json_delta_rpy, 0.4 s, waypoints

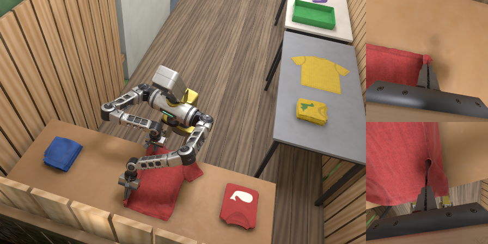R 283 29 886, -1 0 -100, 20 -98 0, 2. L 598 55 833, 48 10 -87, 20 -98 0, 2. Base. Camera 1054 569 2322, -57 -28 -78, -52 85 7

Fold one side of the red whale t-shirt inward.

{"right": {"position": {"x": -8.2, "y": 41.2, "z": -28.7}, "rotation": {"roll": -0.1, "pitch": -0.5, "yaw": -0.6}, "grip": 0.01}, "left": {"position": {"x": -3.0, "y": 14.5, "z": -10.2}, "rotation": {"roll": -0.2, "pitch": -0.1, "yaw": -0.1}, "grip": 0.01}, "base": {"forward": 0.0, "left": -0.1, "turn_left": 0.0}}
